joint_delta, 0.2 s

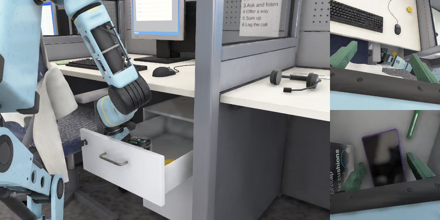R joints 26 27 -24 88 8 -86 -44, 305 -371 17, -14 -33 -93, -93 37 1, 86. L joints 127 22 -51 119 86 -81 -127, 416 -40 729, 32 -70 -63, -77 -58 26, 110. Torso joints 317. Camera -755 -415 530, 96 -9 -28, -10 -100 -1

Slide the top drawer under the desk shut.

R500500500502500498501500
